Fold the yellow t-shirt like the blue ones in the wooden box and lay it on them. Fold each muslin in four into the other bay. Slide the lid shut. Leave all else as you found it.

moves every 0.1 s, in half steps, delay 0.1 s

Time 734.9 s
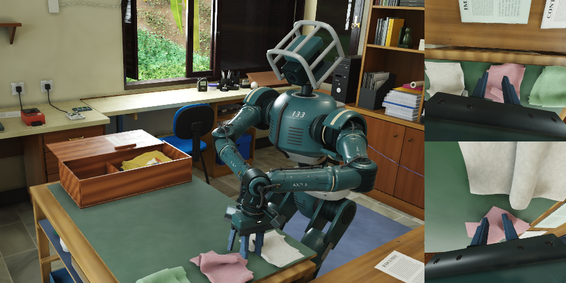C519 R528687528479589460589500454029e518627621 L535669498500600500410500457031e608614515

hold
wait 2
R500504500
R500506500
R500506500
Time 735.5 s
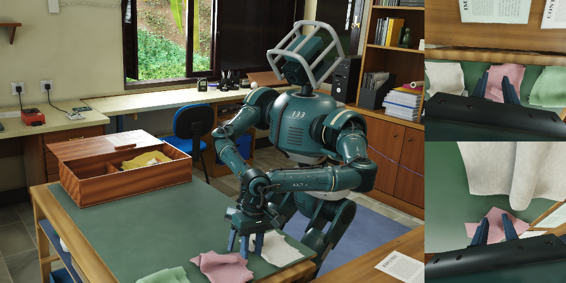C519 R528688528479589460589500454029e518628621 L535669498500600500410500457031e608614515

R500506500
R500506500
R500506500
R500506500
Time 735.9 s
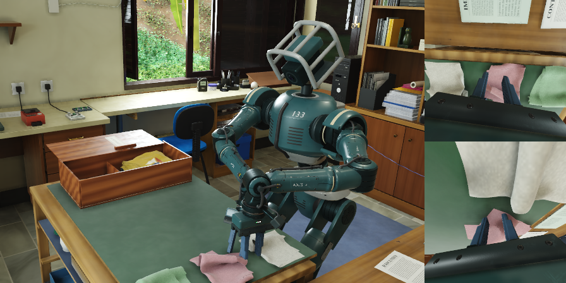C519 R528689528479589460589500454029e518628621 L535669498500600500410500457031e608614515

hold
R500500500
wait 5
R500500500500500500492
hold
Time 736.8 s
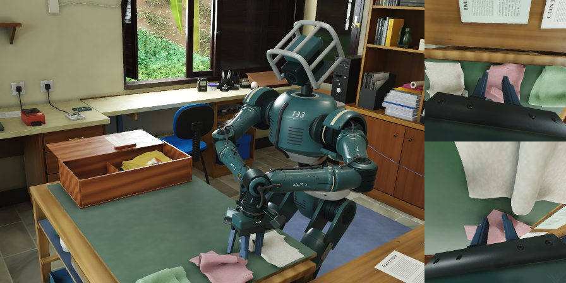C519 R528689528479589460589500454029e518629621 L535669498500600500410500457031e608614515

hold
hold
R500500500500500500492
hold
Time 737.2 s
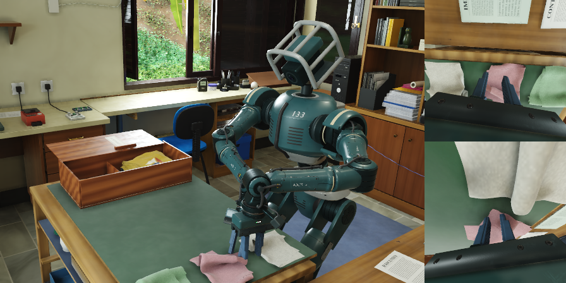C519 R528689528479589460589500454013e518629621 L535669498500600500410500457031e608614515

hold
R500502500
R500502500500500500495
hold
hold
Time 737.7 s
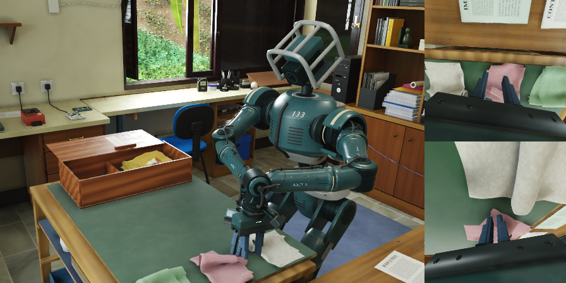C519 R528689528479589460589500454007e518629621 L535669498500600500410500457031e608614515

hold
R500502500502500501495
hold
hold
hold
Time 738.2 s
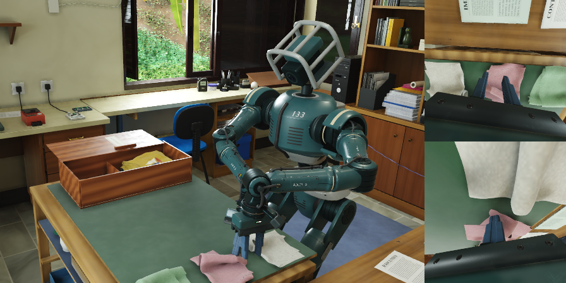C519 R528689528479589460589501454000e519629621 L535669498500600500410500457031e608614515

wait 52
R499498502
R499494502
R499490502
R501488503
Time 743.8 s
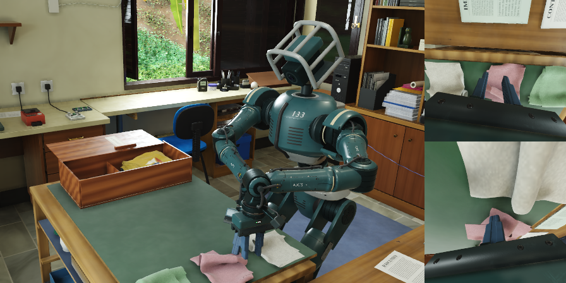C519 R528689528479589460589501454000e518628621 L535669498500600500410500457031e608614515

R500488504
R498488504
R498490504
R498490504
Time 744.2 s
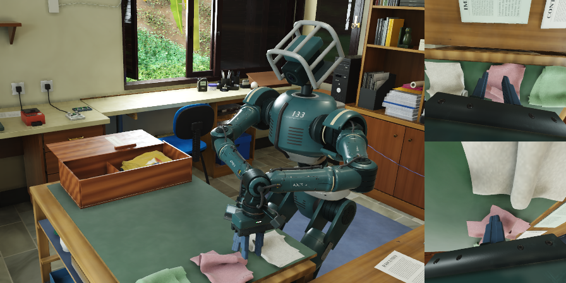C519 R528686529479589460589501454000e517627622 L535669498500600500410500457031e608614515

R498490504
R501490503
hold
hold
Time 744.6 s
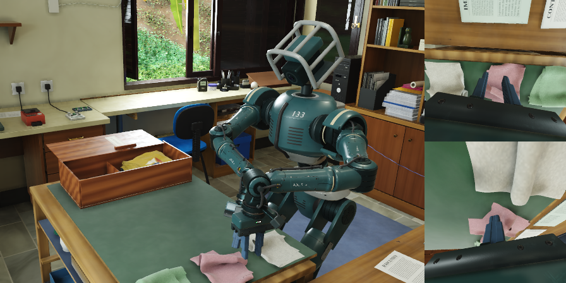C519 R528684529479589460589501454000e516626622 L535669498500600500410500457031e608614515

hold
R499488511501502498507 L497494501500496500500
R497472523502502496513 L493490501500490500500
R494458539504504497500 L487484503500482500500
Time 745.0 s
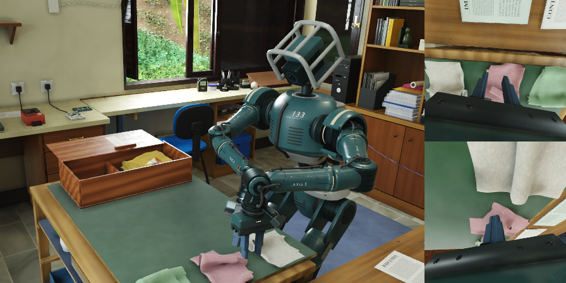C519 R527681532479590461588500453007e513625623 L534668498500600500411500454031e608613516

R491450549506506496512 L485482504500476500500
R484454555507508495500 L485486508500472500500
R476462557508510493503e460476531 L484494514500468500500
R470468559510510494500e461476534 L482498518500466500500
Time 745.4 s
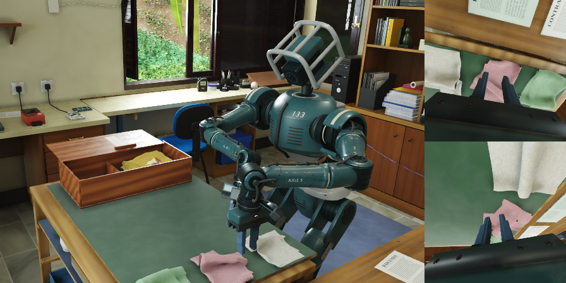C519 R524671543480592466585499448022e504620630 L531665499500600500423500437031e605613516

R469470561510512494504e461478537 L480500521500466500500
R469476561511512492500 L479500523500464500500
R468476560511512492500 L478500525500464500500
R466480559511514492500 L478500527500464500500
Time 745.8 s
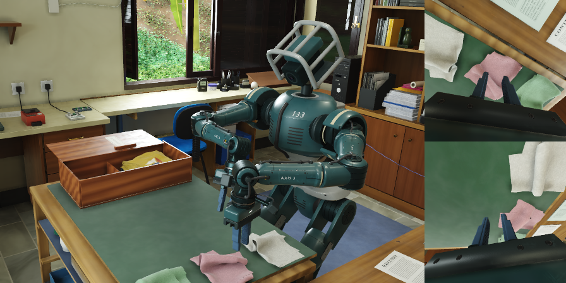C519 R517665556483595474581499441026e496617638 L527665504500600500442500419031e601613517

R467484557511514492504 L477500529500464500500
R465486556511514492500 L478500529500464500500
R466486554510514494500 L479502528500462500497
R468488551508512493500 L480500526500462500500e481496506
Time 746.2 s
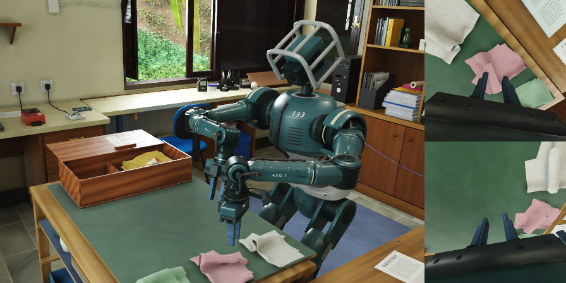C519 R511662567485597482575499434030e491616645 L523665510500600500463500407031e598613518

R468492546508510493500 L480500526500464500500e481494506
R469494545508510493500 L482502527500464500500
R469494543508510493500 L483504525500464500500
R469494543507508495500 L482506522500464500500
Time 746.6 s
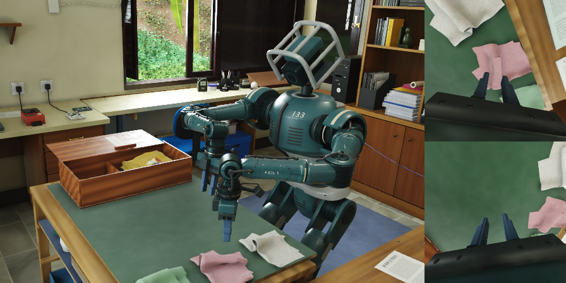C519 R503660578490599489569499427030e486616655 L518666516500600500493500400028e593613520

R472496542505508494500e486494538 L482510522500464500500
R473496540505508494500 L484514523500464500500
R472496537505508494500 L484518523500464500497
R472498537505508494500 L484522523500464500500
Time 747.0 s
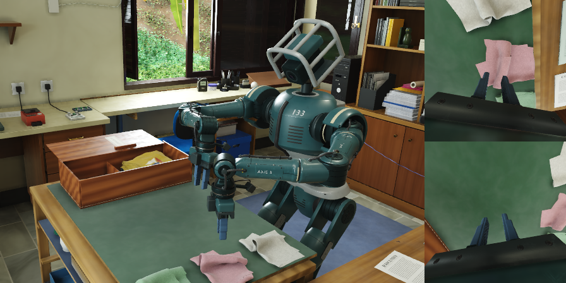C519 R497659587494600494564499423030e483615663 L514669521500600500521500402028e589614522

R473496536505508494500 L485522521499464502500
R478498536505508494500 L484524523499464502500
R477498533505508494500 L484526523500466500500
R478498529504506496500 L486524520500468500500
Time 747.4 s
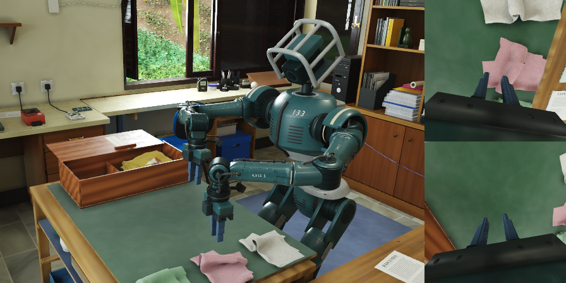C519 R492659595498600498560499420030e482615669 L511674526500600500546500411025e586617524

R480498526504504497500 L489522517500470500500
R487500521502502496500 L492516512500476500500
R491500513502502496500 L493512510500484500500
R495500506
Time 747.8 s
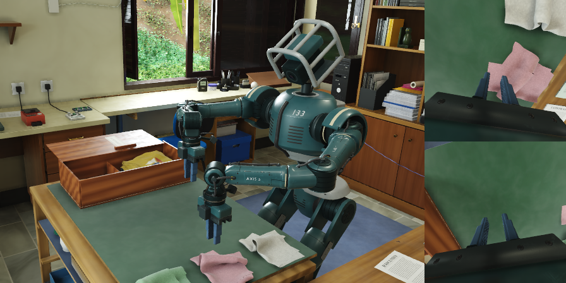C519 R489658599501600499558499418030e481616673 L509678529500600500561500421025e584619525

hold
R500500500 L500500500
hold
L500502500
L501506498
L501512498500498500506
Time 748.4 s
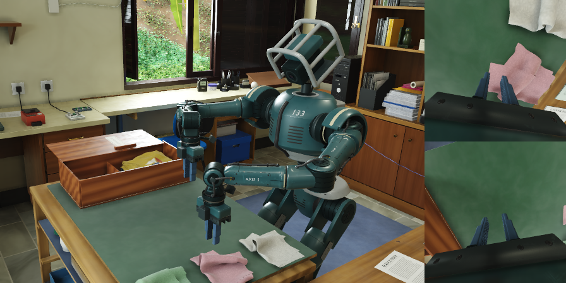C519 R488658599501600500558499418030e481616673 L509678529500600500561500421025e584620525

L503520499
L504528500498500499509
L505530498
L504528497
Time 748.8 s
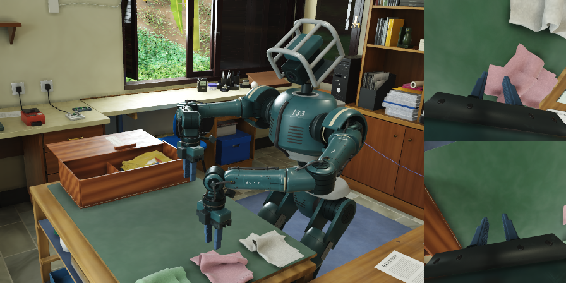C519 R488658599501600500558499418030e481616673 L509682529501600499562499422034e584621525

L504522497
L503516499498500499500
hold
L500504500500500500503
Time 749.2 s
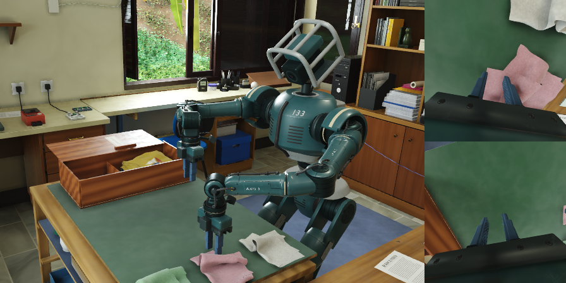C519 R488658599501600500558499418030e481616673 L510687529501600498562498422034e584624526

hold
L500500500
hold
hold
L500502500
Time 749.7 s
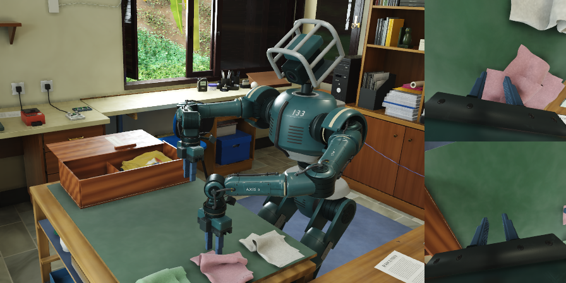C519 R488658599501600500558499418030e481616673 L510687529501600499562498422037e584624526

L500504500
L500506500
L500508500
L500508500
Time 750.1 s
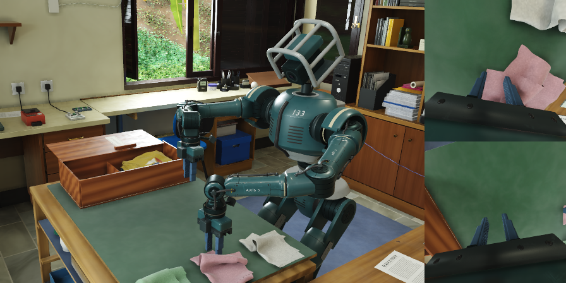C519 R488658599501600500558499418030e481616673 L510688529501600499562498422037e584624526

L500508500
L500506500
L500506500
L500500500500500500497
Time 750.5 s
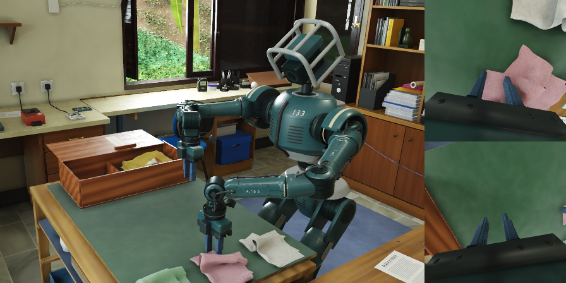C519 R488658599501600500558499418030e481616673 L510690529501600499562498422037e584625526

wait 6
L500502500
L500504500
L500506500
hold
hold
L500506500500500500492
hold
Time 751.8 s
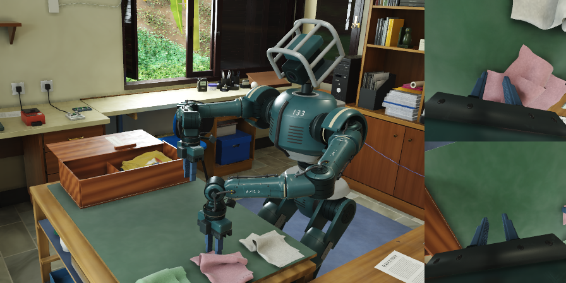C519 R488658599501600500558499418030e481616673 L510690529501600499562499422034e584625526

hold
hold
L500506500500500500493
hold
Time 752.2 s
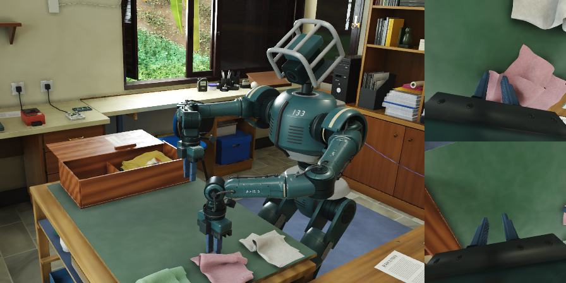C519 R488658599501600500558499418030e481616673 L510690529500600499562499422027e584625526

hold
hold
L502506501501500498493
hold
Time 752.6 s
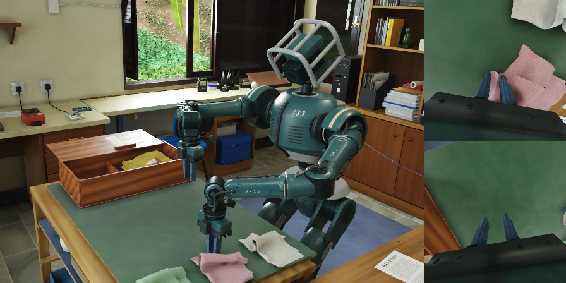C519 R488658599501600500558499418030e481616673 L510690529501600498562498422013e584625526

L500506500500500500500
hold
L500504500500500500495
hold
L499506502
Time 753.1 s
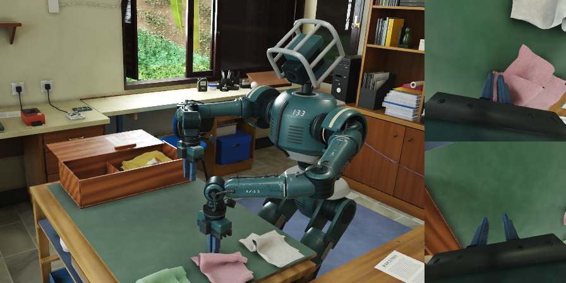C519 R488658599501600500558499418030e481616673 L510690528501600498562498422007e584625526

hold
L501506503500500500495
hold
hold
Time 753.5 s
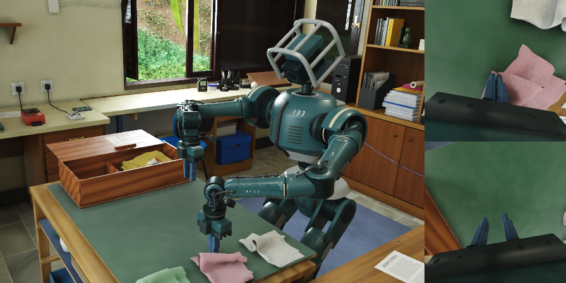C519 R488658599501600500558499418030e481616673 L510690528501600498562498422002e584625526

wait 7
L499504502
L499500502
L498494504
L498490504
L499488502
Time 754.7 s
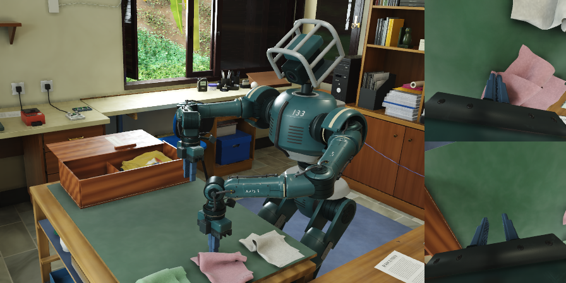C519 R488658599501600500558499418030e481616673 L510689529501600498562498422002e584625526

L499490502
L499490502
L499488502
L499488502
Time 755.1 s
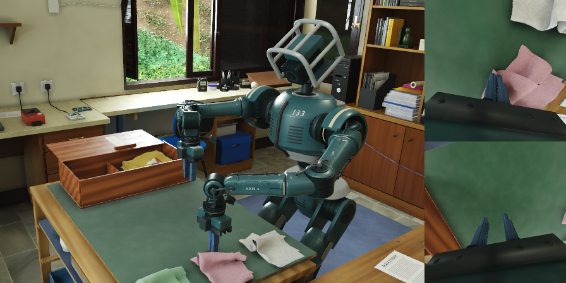C519 R488658599501600500558499418030e481616673 L510686529501600498562498422002e584624526

L499490502
hold
hold
hold
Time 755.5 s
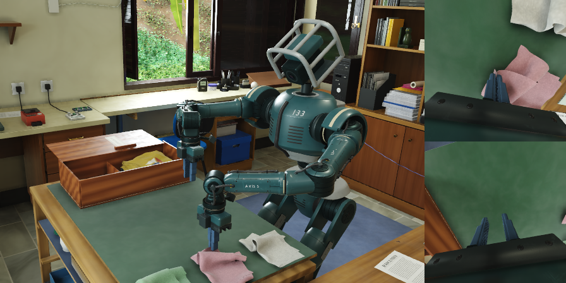C519 R488658599501600500558499418030e481616673 L510685530501600498562498422002e584623526

R499498506 L495498506
R498496513 L487498516
R497496519 L480496526501502503500
R497494523 L475494532
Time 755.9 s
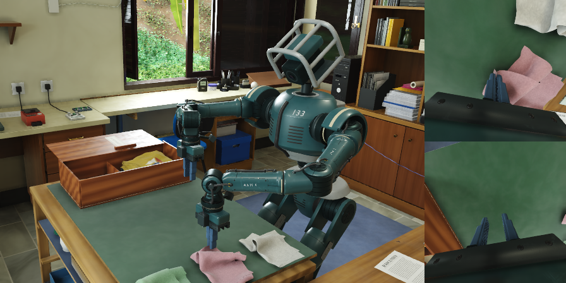C519 R488658602501600500558499418030e481615675 L507684533500600498562499421002e582623527

R497492528 L471494539499502502500
R494492530 L467494544498502504500
R494492530502500501500 L467496544500502504500
R495492531 L468496542500502504500
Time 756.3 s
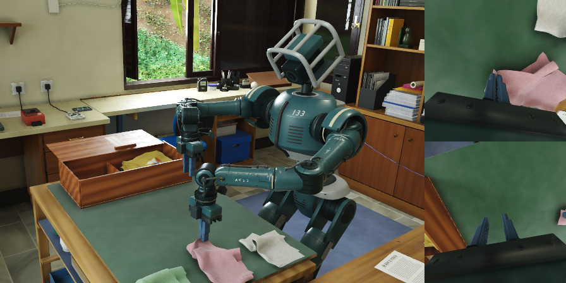C519 R487656608500600500558500418030e480615681 L500683542498600498561500420002e576623531

R495492531 L467496544500502504500e471492521
R494492530 L466496545500502504500
R495492529500502500500 L468498546500502504500
R495492529 L469498545499502506500
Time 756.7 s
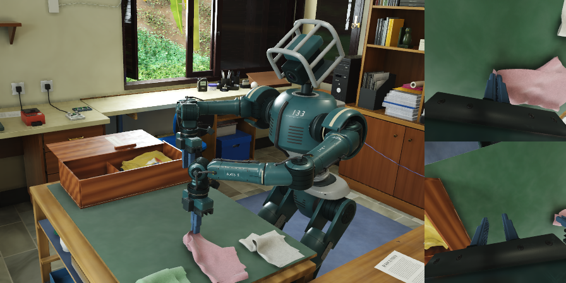C519 R486654614500600500557500418030e480615687 L493682551495600498559502420002e570623536

R495492529500502500500 L467498544499502506500
R495492529500504500500 L466498545499502506500
R495494529500504500500 L468498546499502506500
R493494528500504500500 L469498545498502508500
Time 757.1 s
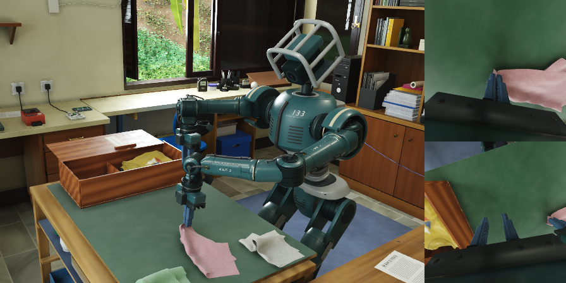C519 R485653621500600500555500417030e480614694 L486682561490600498558504419002e564623543

R493494528500506500500 L467498544498502508500
R494492526 L467498544498502508500
R495494524501504498500 L469498543498502508500
R496494521501506498500 L474500538499500506500
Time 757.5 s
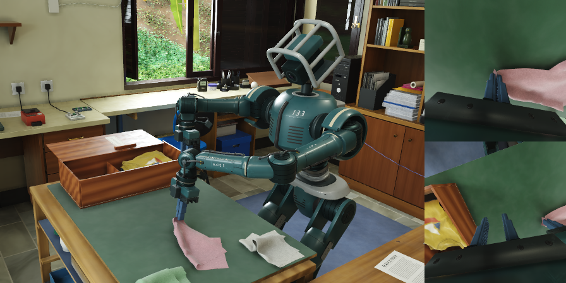C519 R483651626500600500552500415030e481614699 L479681571485599496557506418002e559624549

R496496516 L478500529499500506500
R496496512500502500500 L486500520e491492513
L493500510
hold
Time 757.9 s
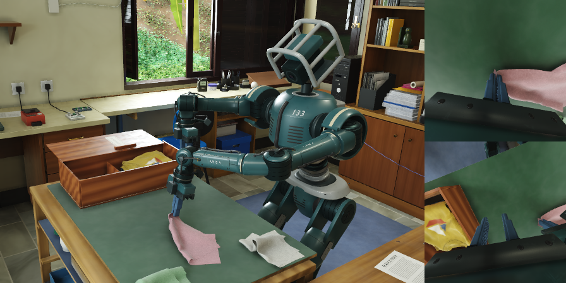C519 R483650629500600500550500414030e481613701 L476681575482598496557507418002e557623552

R500502500
hold
hold
L501504503502500501500
L501508507
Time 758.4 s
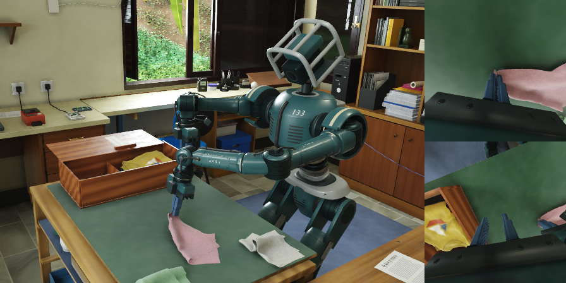C519 R483650629500600500551500414030e481613702 L476682576482598497557508418002e557623552

L503514513504498500500
L505518516506496501500
L504520518508496502500
L504520515505498503500
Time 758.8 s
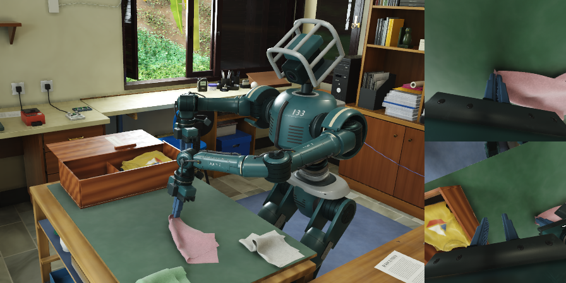C519 R483650629500600500551500414030e481613702 L477685578481598499558511419002e557625553

L504516513504498502500
L502512510504498502500
hold
hold
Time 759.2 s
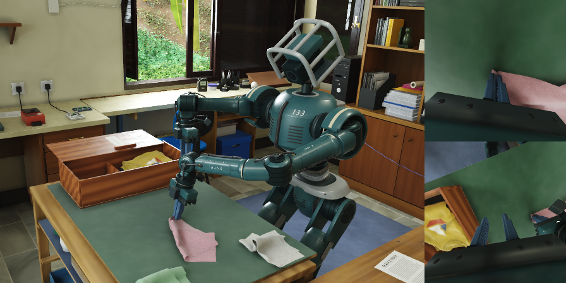C519 R483650629500600500551500414030e481613702 L477688581480598502559514421002e558628552

hold
L502500501501500498518
hold
L500500500500500500500
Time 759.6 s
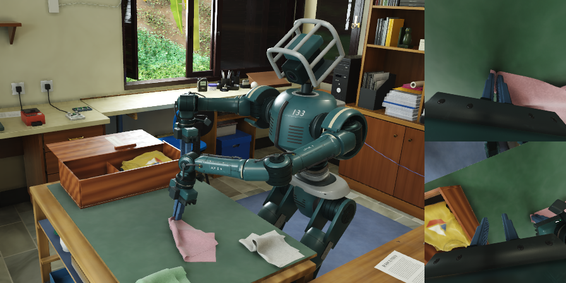C519 R483650629500600500551500414030e481613702 L478688581481598503560514421012e558628552

hold
hold
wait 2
R496500498499496502500 L503484499500500496500
R495500497499488502500 L506468496499502493503
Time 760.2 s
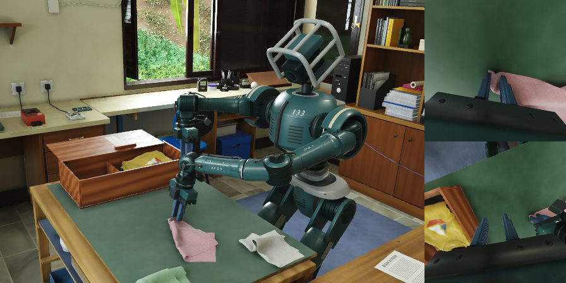C519 R483650629500600500551500414030e481613702 L477688581480598502559514421020e558628552

R492500494502480501500 L508460493497504492500
R489500490502474501500 L512460490498506490500
R488502487500470500500 L516462486498512490500
R489504486500468500500 L519466480495518493504
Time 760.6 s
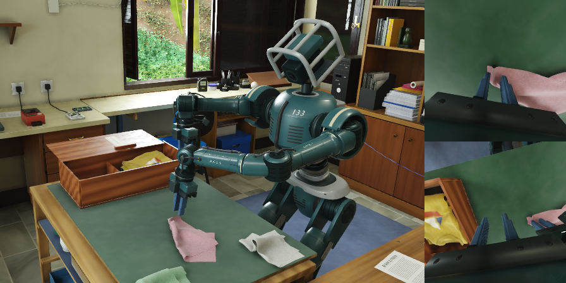C519 R481650627500600500564500423030e481613700 L480679579487599502557509418023e558622552

R491506482500466500500 L521470477495522493500
R492508480500466500503 L522472473496526494500
R491510478499466502500e497498483 L525476472496530496500
R492510476501466503500e497498479 L525480472496532496500
